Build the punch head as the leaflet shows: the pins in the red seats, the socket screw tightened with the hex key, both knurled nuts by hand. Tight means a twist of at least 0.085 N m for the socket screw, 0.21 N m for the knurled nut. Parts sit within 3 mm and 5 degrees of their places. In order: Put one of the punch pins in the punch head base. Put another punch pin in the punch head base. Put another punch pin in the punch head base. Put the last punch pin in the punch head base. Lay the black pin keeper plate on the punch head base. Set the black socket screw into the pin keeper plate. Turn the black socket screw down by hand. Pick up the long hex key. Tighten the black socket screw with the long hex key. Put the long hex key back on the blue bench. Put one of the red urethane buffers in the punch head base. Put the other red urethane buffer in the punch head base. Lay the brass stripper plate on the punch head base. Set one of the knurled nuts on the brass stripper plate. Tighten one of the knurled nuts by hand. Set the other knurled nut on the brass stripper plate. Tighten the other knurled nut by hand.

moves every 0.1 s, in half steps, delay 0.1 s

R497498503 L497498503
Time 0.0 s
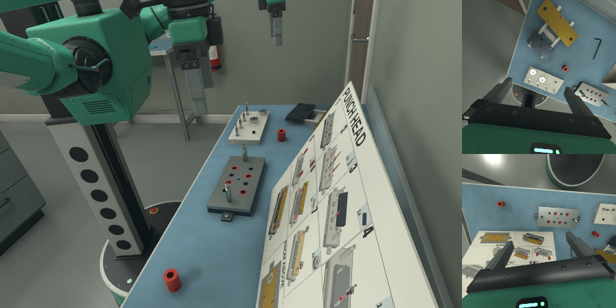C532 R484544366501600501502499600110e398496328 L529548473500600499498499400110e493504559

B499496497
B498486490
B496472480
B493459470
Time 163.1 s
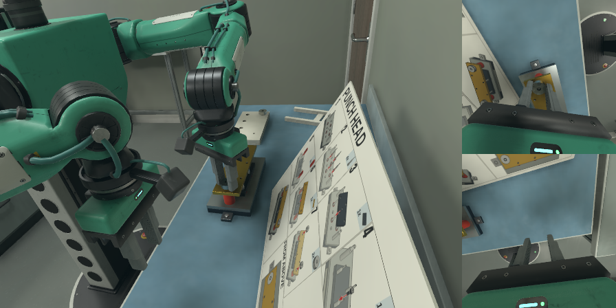C532 R459582318500600500473500404034e379535272 L486596369501600500436501577026e496530461

L499498502500622500500
L499498502500622500500
L499498502500622500500e500506497
L499498502500622500500
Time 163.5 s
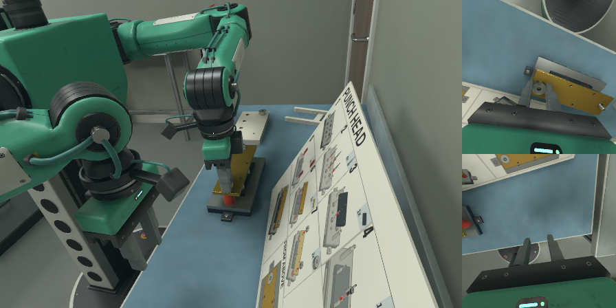C532 R459582318500600500473500404034e379535272 L486596369501600499519501598026e496532462

L499498502500622500500
L499498502500622500500e500504500
L499498502498614499500
L499498502498574499500
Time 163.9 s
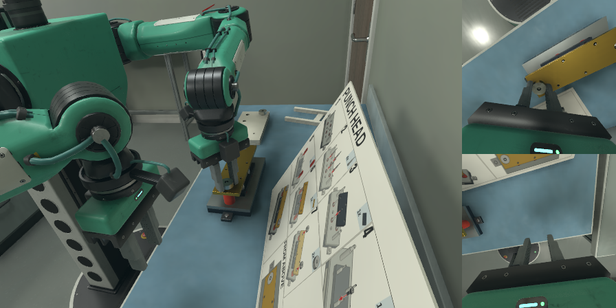C532 R459582318500600500473500404034e379535272 L486597369501600499588500548026e496533462

hold
hold
L499498502500500500500
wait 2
L499498502500498500510
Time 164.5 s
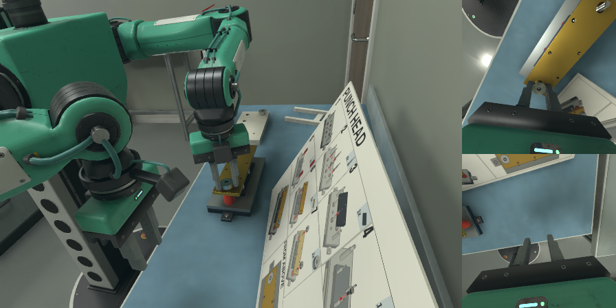C532 R459582318500600500473500404034e379535272 L486597369500600498599500517026e496533462

L499498502500486500508
L499498502500448500500
L499498504498408499500e498494493
L499498504498388499500
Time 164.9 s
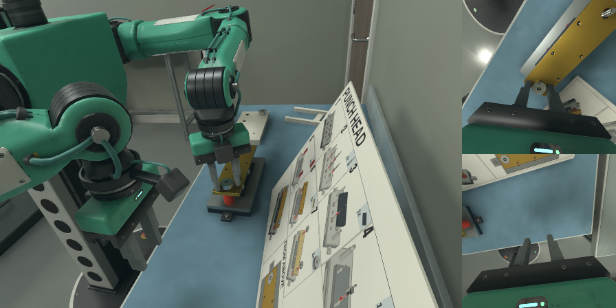C532 R459582317500600500473500404034e379535272 L486597368500600498595500532034e496533462

L499496504500384500500
L499496502500384500500e498496493
L497498503500384500500
L497498503500384500500e498492496
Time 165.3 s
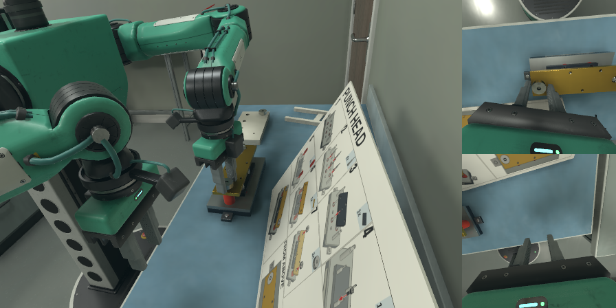C532 R459582318500600500473500404034e379535272 L486596369501600499541501591034e496532462

L499498504500384500500
L500496503500384500500
L497498503500384500500e498496496
L497498503500384500500
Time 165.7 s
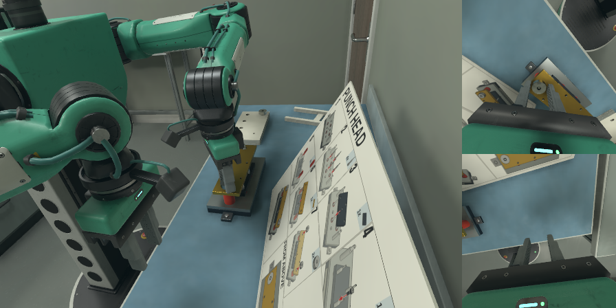C532 R459582318500600500473500404034e379535272 L486596369501600500459501591034e496531461

L497498503500384500500e498494496
L497498503498384499500
L499498502498384499500e498494496
L499498502499384502500
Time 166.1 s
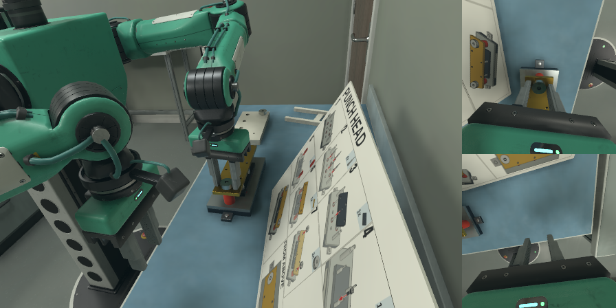C532 R459582318500600500473500404034e379535272 L486596369501600500405501530034e496529461

L497498503499384502500e498492496
L497498503500384500500
L497496503500384500500
L497498500500384500500e498496496
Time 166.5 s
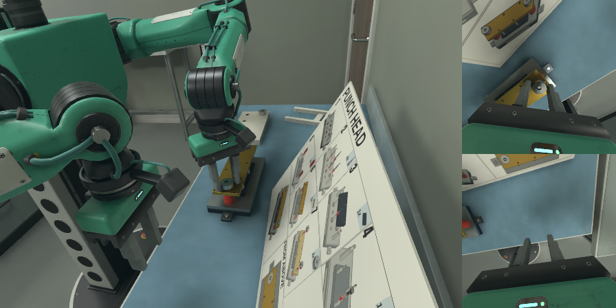C532 R459582318500600500473500404034e379535272 L486596369500600500414500448034e495527461

L499498502500384500500
L499498502498384499500e497486497
L499498502498384499500
L499496502498384499500
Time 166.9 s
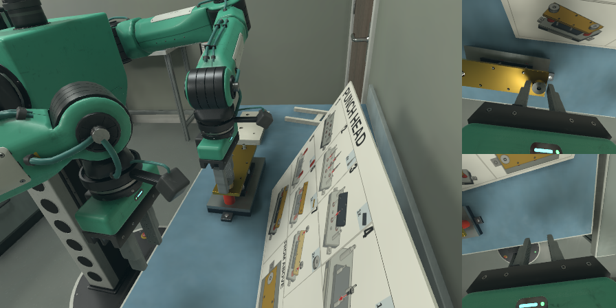C532 R459583318500600500473500404034e379535272 L486596369500600499482499402034e495525461

L499498502499388502500e498492499
L500498503499408502500
L500498503500434500482
L497498503500462500500
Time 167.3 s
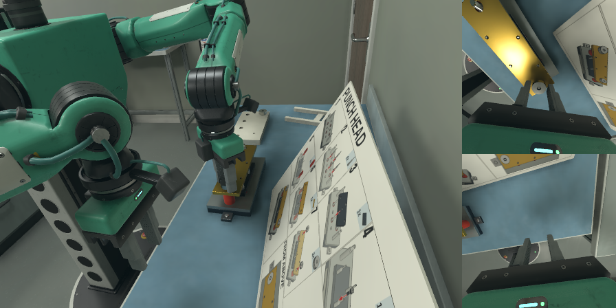C532 R459582318500600500473500404034e379535272 L486596368500600499556499417034e495523461

L497498503498490499500
L497498503498542499500e500502497
L499498502500592500500
L499498502500618500500
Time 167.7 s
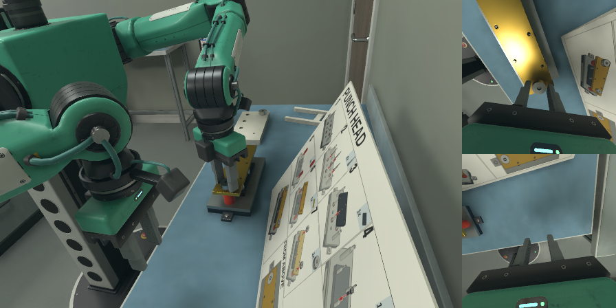C532 R459582318500600500473500404034e379535272 L486596369500600498560498420034e495522461

L499500504500622500500e503518500
L499500504500622500500
L499500504500622500500e500510494
L499500504500622500500
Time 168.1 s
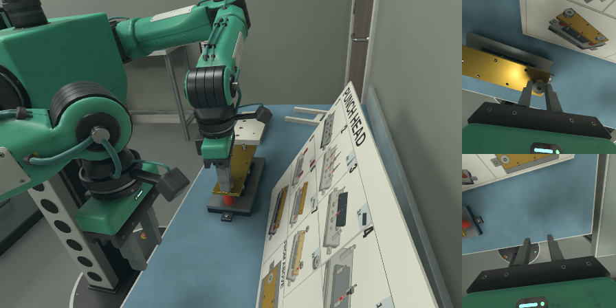C532 R459582318500600500473500404034e379535272 L486596369500600499477499403027e495525461

L499500502501622498500
L499500502501622498500e500512494
L499500502500624500500
L499500502500624500500e500508497
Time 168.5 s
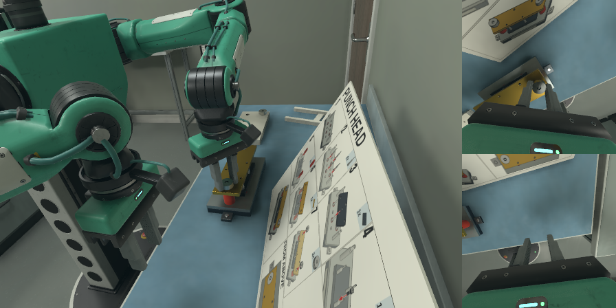C532 R459582318500600500473500404034e379535272 L486596369500600499410499456027e495528461

L500500503501622498500
L499500502501622498500
L499500502500622500500e500508497
L499500502500622500500
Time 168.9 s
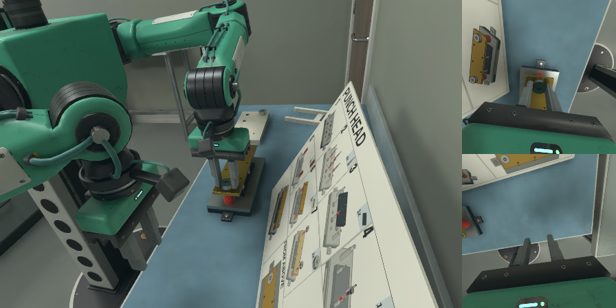C532 R459582318500600500473500404034e379535272 L486596369501600500409500542027e496530461

L499500502500622500500
L499500502500622500500e500508497
L499500502500622500500
L499500502500624500500e500506497
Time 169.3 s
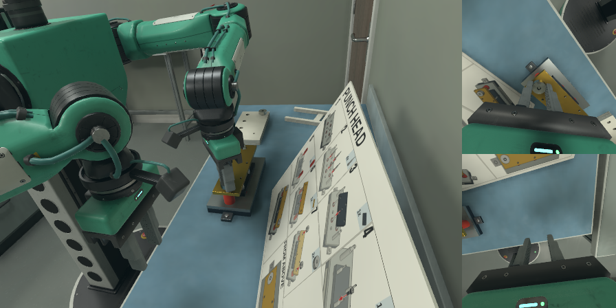C532 R459582318500600500473500404034e379535272 L486596369501600500475501597027e496531461

L499500502500624500500
L499500502500622500500e500506497
L499500502500622500500
L497500503500622500500
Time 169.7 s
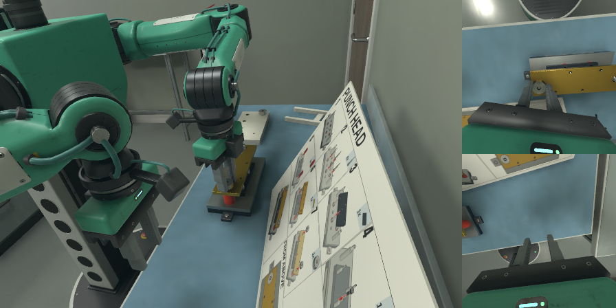C532 R459582318500600500473500404034e379535272 L486596368501600499560500580027e496532462

L497500503500614500500e500506497
L497500503500574500500
hold
hold
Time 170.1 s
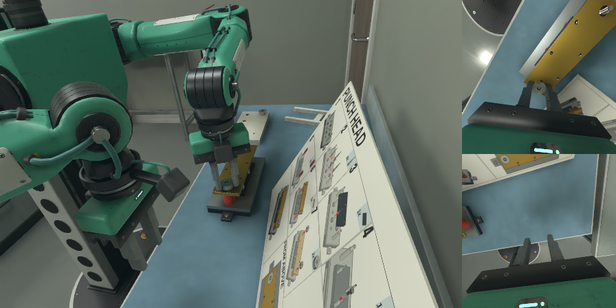C532 R459582318500600500473500404034e379535272 L486596368501600498598500521027e496532462

hold
L499500502500496500510
L499500502500486500508
L500498503500448500500
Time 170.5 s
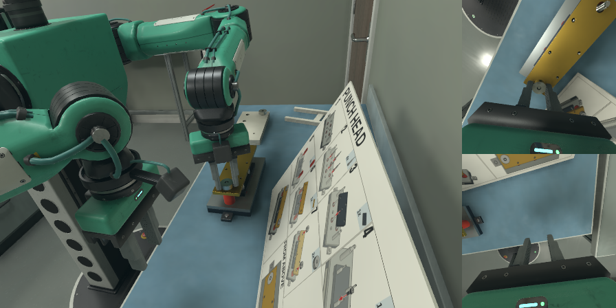C532 R459582318500600500473500404034e379535272 L486596368500600498598500518036e496533462

L500498503500408500500
L499498504500386500500e498494493
L497498503500384500500
L497496503498384499500
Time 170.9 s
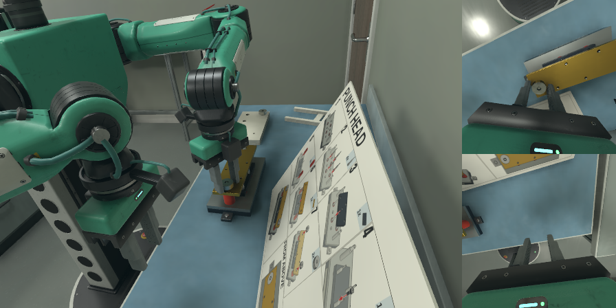C532 R459582318500600500473500404034e379535272 L486597369501600499567500574035e496532462

L497496503500384500500e498496493
L499498504500384500500
L500498503500384500500
L497498503500384500500e498494496
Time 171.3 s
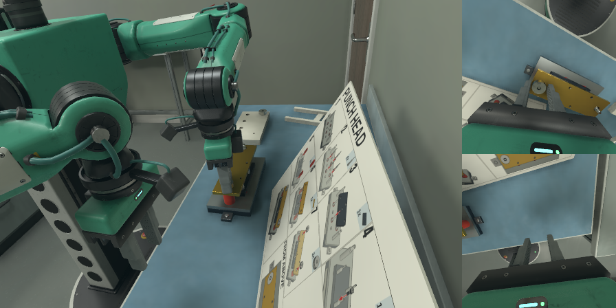C532 R459582318500600500473500404034e379535272 L486596369501600499490501599035e496531462

L497498503500384500500
L497498503500384500500
L497498503500384500500e498496496
L499498502500384500500
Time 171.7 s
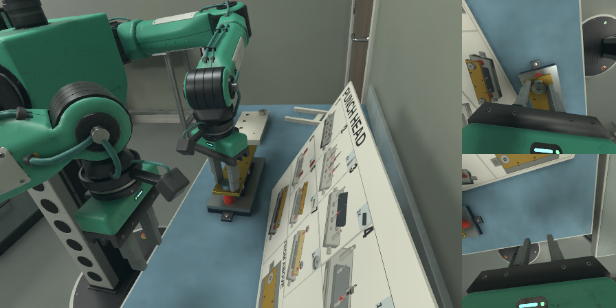C532 R459582318500600500473500404034e379535272 L486596369501600500425501566035e496530461

L499498502500384500500
L497498503498384499500e498492499
L497496503498384499500
L497496503499384502500
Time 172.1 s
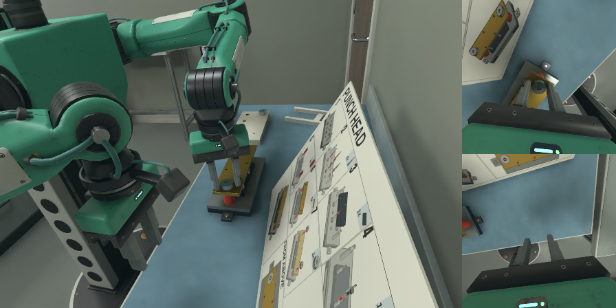C532 R459583318500600500473500404034e379535272 L486596369500600500401500488035e496528461

L499498502499382502500e498492496
L499500502500382500500
L499498502500384500500
L499498502500384500500e498494499
